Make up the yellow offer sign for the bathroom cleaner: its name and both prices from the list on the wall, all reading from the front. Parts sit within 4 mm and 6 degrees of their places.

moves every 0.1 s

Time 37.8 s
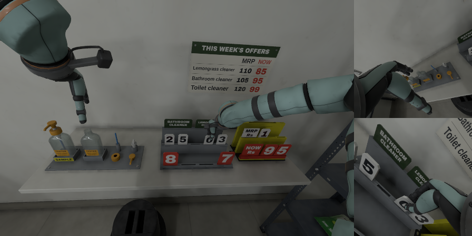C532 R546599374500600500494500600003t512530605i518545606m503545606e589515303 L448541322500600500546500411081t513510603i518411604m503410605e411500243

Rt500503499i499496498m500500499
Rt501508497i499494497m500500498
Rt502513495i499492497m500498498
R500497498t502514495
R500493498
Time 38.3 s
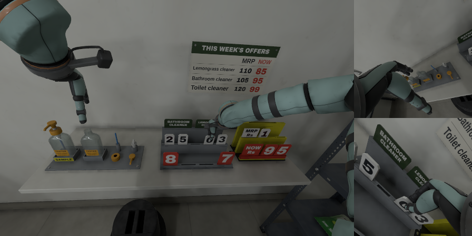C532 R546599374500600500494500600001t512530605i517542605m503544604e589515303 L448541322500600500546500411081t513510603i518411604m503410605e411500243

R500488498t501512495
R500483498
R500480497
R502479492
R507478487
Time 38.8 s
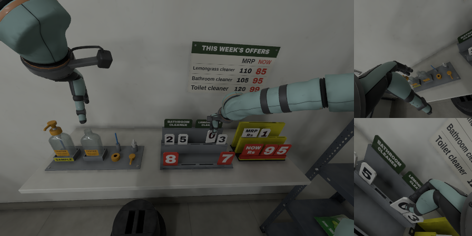C532 R547589372500600500494500600001t511530604i517541605m503545605e594514299 L448541322500600500546500411081t513510603i518411604m503410605e411500243

R521477485501500500500e539520484
R534478486501500501500e557551482
R540485489e556584487
R542492492t503512497i500495498e538586489
R548494495500500500500e522560483
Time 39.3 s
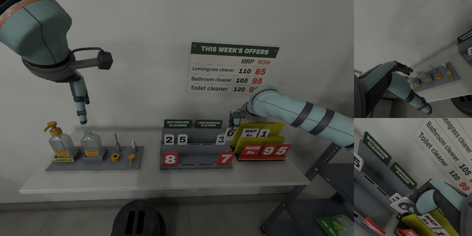C532 R566582367497600501493499600001t511529604i518541605m503545605e618547291 L448541322500600500546500411081t513510603i518411604m503410605e410500243

R548494496500500500500e515542482
R549494497500501500500t503513496m501497498
R549495499
R550497500501501500500
R550498502
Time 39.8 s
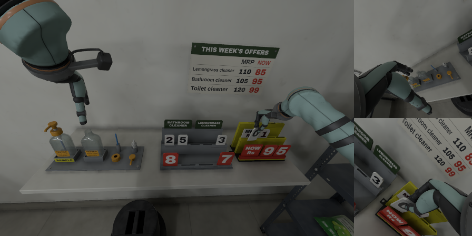C531 R593580368495600502493498600001t512529605i518541605m504545604e624565282 L448541323500600500546500411081t513510603i518411604m503410605e411500243

R550498504
R549498505500500500500
R548499507501500500500
R546500510501501500500
R537502515
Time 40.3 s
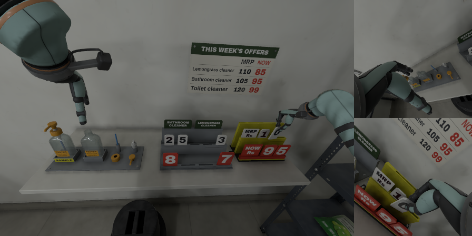C531 R618581373493600502493498600001t512529605i518541605m504545604e624569282 L448541323500600500546500411081t513510603i518411604m503410605e410500243

R526503519501501500500t504513495i499496498
R514502518
R505500513
R501499506
hold
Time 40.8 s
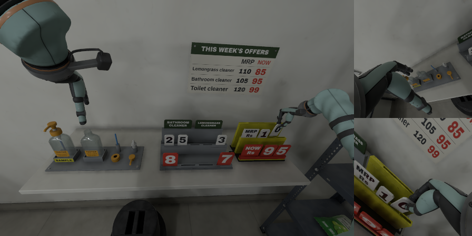C532 R623583380493600503494497600001t512530604i518541605m504545604e621566288 L448541322500600500546500411081t513510603i518411604m503410605e410500243

hold
hold
hold
R499499499499504500500
R498500500497508501500
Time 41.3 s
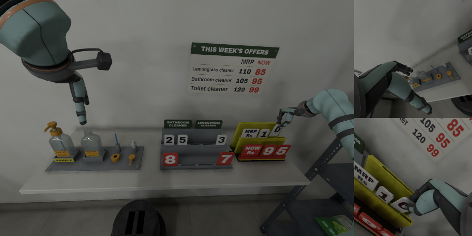C532 R623583380493600502498498600001t512530604i518541605m504545604e621566288 L448541322500600500546500411081t513510603i518411604m503410605e410500243

R498501500497510502500
R498501500497510502500
R499502500498506501500
R499503499
R500503498
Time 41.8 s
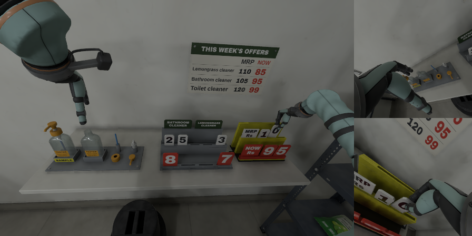C532 R623586381491600499510502600001t512530604i518541605m504545604e621564289 L448541322500600500546500411081t513510603i518411604m503410605e410500243

R502501498t505512496i500496498m500496498
R501500498500500499500
R498501498500500496500
R496503498501500495500
R496503498501500495500
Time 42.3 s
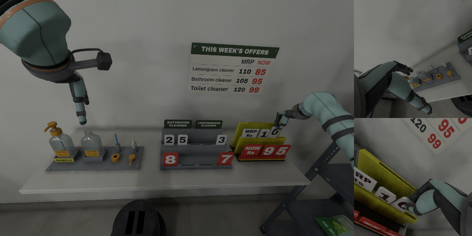C532 R623588381497600499510501600001t513529604i518541605m504544604e621565288 L448541322500600500546500411081t513510603i518411604m503410605e410500243

R497503498500500496500
R497503498
R498503498500500499500
R499504498
R500502498
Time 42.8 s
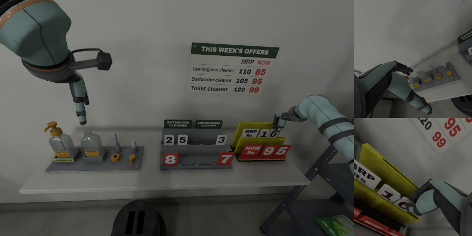C532 R622591381500600499510501600001t513529604i518541605m504544604e621566287 L448541322500600500546500411081t513510603i518411604m503410605e410500243

R500499498
hold
Rt503513496i499497499
Rt503512496i499499499
R499499497t502506498m500498499e499505500
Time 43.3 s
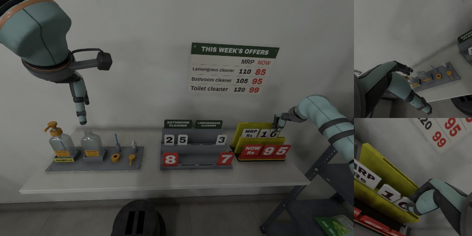C532 R622591381500600499510501600001t513530604i518542605m504544604e621566287 L448541322500600500546500411081t513510603i518411604m503410605e411500243

R499499495t500499500i501500500m500499500
R500498496i501501500m500501500
Rt501498500m500502500
Rt501498500i500502501m500502500
Rt501496500i500504501m500503500
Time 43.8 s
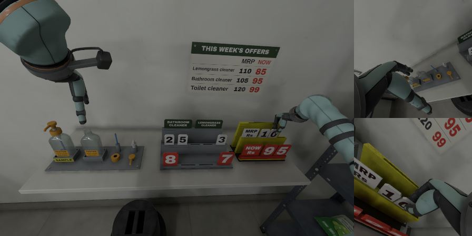C532 R622590380500600499510501600005t513527604i519543606m504547604e622567286 L448541322500600500546500411081t513510603i518411604m503410605e411500243

Rt500496500i500511500m500505500
Rt500499500i500513499m500505501
Rt499501500i499512499
R499492498i499503499
R499481498
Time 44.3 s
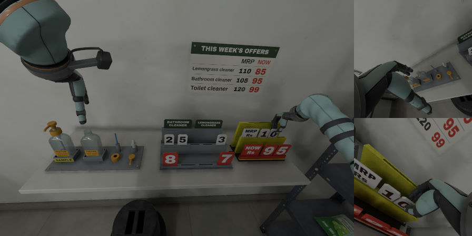C532 R622588380500600499510501600016t513525604i518555605m504552605e621567287 L448541322500600500546500411081t513510603i518411604m503410605e410500243

R494476498500499500500t500501500i500497500
R487477497500498500500t500499500i500499500m500502500
R474482496501498500500t500496500i500503500m500504500
R460490496501498500500
R451495495500498500500
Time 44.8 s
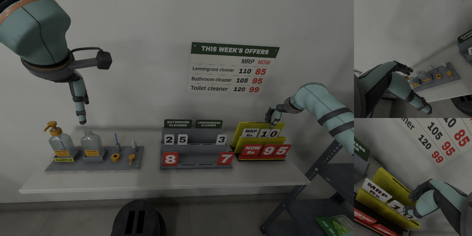C532 R611580379500600500507500600020t512523604i518556605m504555605e622561288 L448541322500600500546500411081t513510603i518411604m503410605e410500243

R447498495500498500500t500499500
R446500495500498501500
R446502494500498501500
R447502494500497501500
R446502495500497501500e488476516
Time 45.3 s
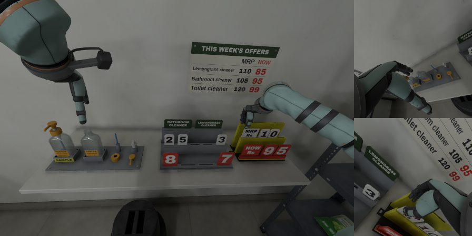C532 R581581377501600500503500600022t512522604i518557605m504556605e619552292 L448541322500600500546500411081t513510603i518411604m503410605e411500243

R446503495500498501500e485475518
R448504494500498501500e484490521
R449504495500498501500e482517528
R447504496500498501500
R446504495501497501500
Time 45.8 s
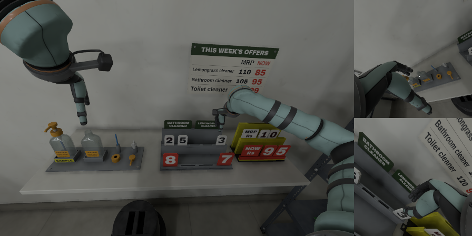C531 R549586375501600499499501600022t512522604i518557605m504556605e609553305 L448542323500600500546500411081t513510603i518411604m503410605e411500243

R446505494501497501500
R446505494500498501500
R447505495500498500500
R452505495500498500500
R460506495500498501500
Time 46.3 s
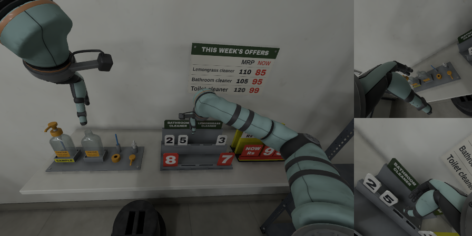C531 R521590373501600499495501600022t512522604i518557605m504556605e591563320 L448542323500600500546500411081t513510603i518411604m503410605e411500243

R472506496501498501500
R483505497
R492503498
hold
hold
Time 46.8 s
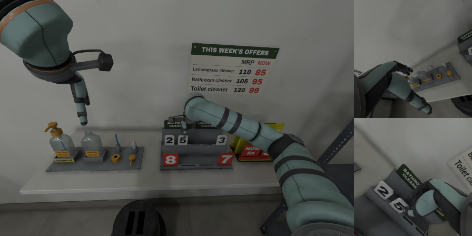C531 R515592372500600500494500600022t512522604i518557605m504556605e584566323 L448542322500600500546500411081t513510603i518411604m503410605e411500243

hold
R500506498t500502500i500498500m500499500
R500513498t501505499e499512499
R500513499t500502500i500499500m500498500
R500511498t500504500i500496500m500495500
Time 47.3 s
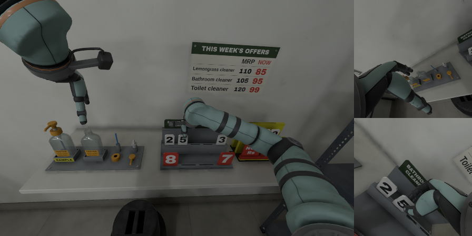C532 R515597372500600500494500600018t513525604i517555605m504555605e585569322 L448541322500600500546500411081t513510603i518411604m503410605e411500243

R499507498i500496500m500495500
R499504498t500504500i500496500m500495500
Rt500504500i500495500m500495500
R500499499t500504500i500495500m500495500
Rt500504500i500495500m500495500
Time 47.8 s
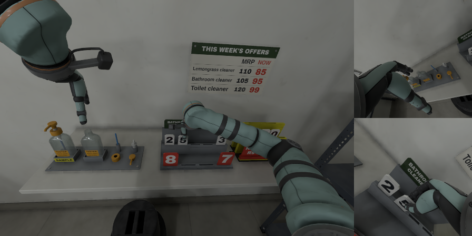C532 R515600372500600500494500600005t513530604i517548605m504547606e585571322 L448541322500600500546500411081t513510603i518411604m503410605e411500243

Rt500504500i500495500m500495500
Rt500499500i500495500m500499499
Rt500503499i500498499m500498499
Rt501509497i500497498m500498498
Rt501514495i500495497m500496498
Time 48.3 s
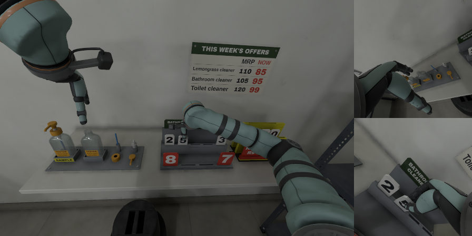C532 R515600372500600500494500600002t513530605i518545605m504545605e585571322 L448541322500600500546500411081t513510603i518411604m503410605e411500243

R500497498
R500492498t501511496i499494497
R499487498m500495498
R499484498
R501482498
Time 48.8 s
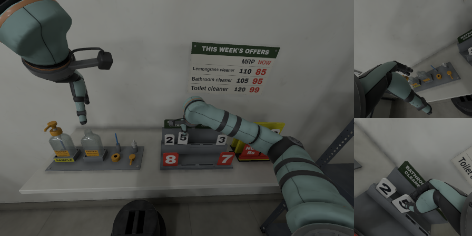C532 R515594372500600500494500600000t513532604i517545605m504545605e585569322 L448541322500600500546500411081t513510603i518411604m503410605e411500243

R510482498
R520485497
R533488495
R544489495500500501500
R549490495
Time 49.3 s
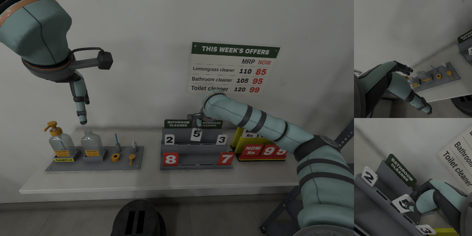C532 R532588370499600500494499600000t513532604i517545605m503545605e598561316 L448541322500600500546500411081t513510603i518411604m503410605e411500243

R551490494e537479469
R551491495500500500500
R550492495500501501500
R540493495500500500500e520464467
R531494496e514504481
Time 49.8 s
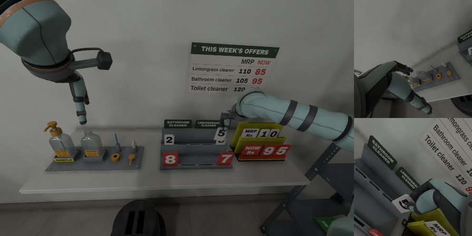C532 R557584369498600501493499600000t513532604i517545605m503545605e615543297 L448541322500600500546500411081t513510603i518411604m503410605e411500243

R532494497500500500500e515532485
R541494497501501501500
R548494496
R552493495
R552493496
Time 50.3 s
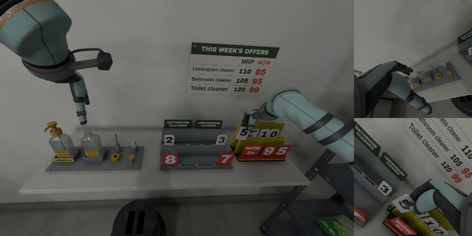C532 R581581368496600502493498600000t513532604i517545605m503545605e622562286 L448541322500600500546500411081t513510603i518411604m503410605e410500243

R550494497500501500500
R550495498
R551496499500500500500
R551496500
R551496501500501500500e498508502
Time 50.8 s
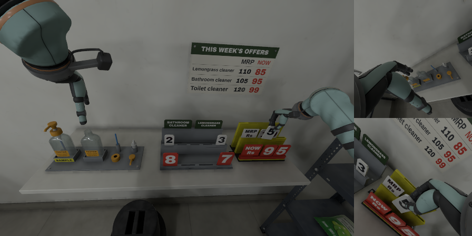C532 R610579368495600502493497600000t513532604i517545605m503545605e624569280 L448541323500600500546500411081t513510603i518411604m503410605e410500243

R551497502
R550500507
R547501512500500500500t500510497i500493498
R536505517
R522509522
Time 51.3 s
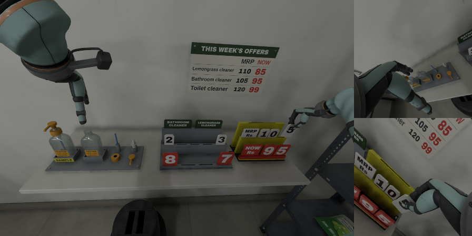C532 R633579374493600502493497600000t513532604i518545605m503545605e622567286 L448541322500600500546500411081t513510603i518411604m503410605e410500243

R509508520
R502506514501501499500
R499503507
hold
hold
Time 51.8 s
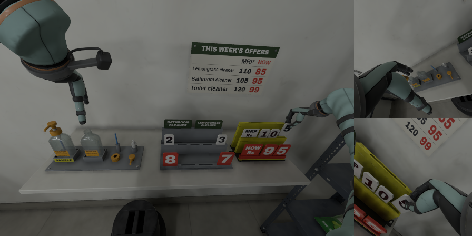C532 R636583381494600503494496600000t513532604i518545605m503545605e619565292 L448541322500600500546500411081t513510603i518411604m503410605e410500243

hold
hold
hold
hold
R498498498
hold
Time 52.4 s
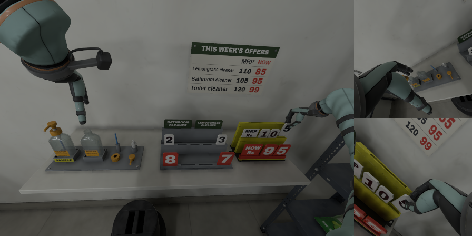C532 R635583381494600503494497600000t513532604i518545605m503545605e619565292 L448541322500600500546500411081t513510603i518411604m503410605e410500243

hold
hold
R498499498499498501500
R497501498499495502500
R497502498499495502500
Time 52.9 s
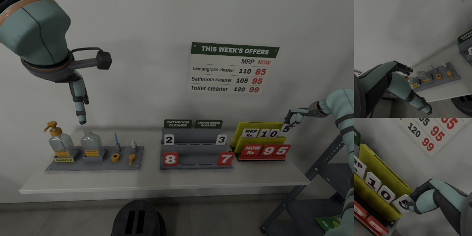C532 R635583381493600502490497600000t513532604i518545605m503545605e618565293 L448541322500600500546500411081t513510603i518411604m503410605e410500243

R497503498499497501500
R499503498
R500502498
R501501498
R501501499500500499500
